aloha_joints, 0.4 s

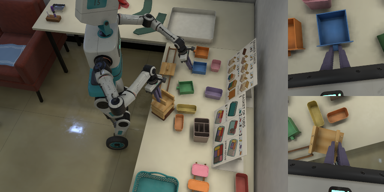R joints 111 73 -106 130 -97 91 -86, 388 -333 991, 20 -15 -97, -61 -79 0, 10. L joints 73 14 -89 60 64 -61 37, 654 76 820, 37 -9 -93, -24 -97 0, 17. Torso joints 382. Base. Camera 358 -1352 2470, -4 58 -81, 100 -3 -7
[1.282, 0.251, -1.556, 1.042, 1.121, -1.060, 0.647, 0.13, 1.938, 1.272, -1.843, 2.273, -1.693, 1.582, -1.503, 0.08, 0.382, 0.000, 0.000, 0.000]

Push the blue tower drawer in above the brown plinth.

[1.282, 0.251, -1.555, 1.042, 1.122, -1.061, 0.647, 0.00, 1.912, 1.330, -1.862, 2.315, -1.746, 1.584, -1.429, 0.00, 0.382, 0.000, 0.000, 0.000]
